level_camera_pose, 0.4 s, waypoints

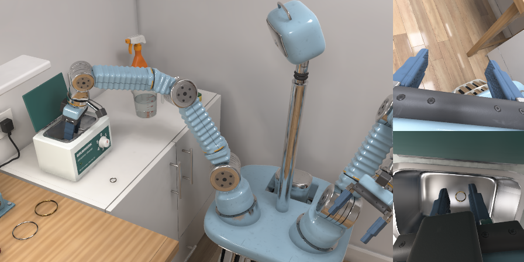R -408 817 1231, -30 95 6, 18 -1 98, 33. L 383 807 807, -65 68 -35, -56 -11 82, 94. Camera 921, 0 55 84, 100 0 0
R398704558470595506518499598033 L596702452435568465444489582094

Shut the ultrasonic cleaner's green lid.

R394679558447583517527497596037
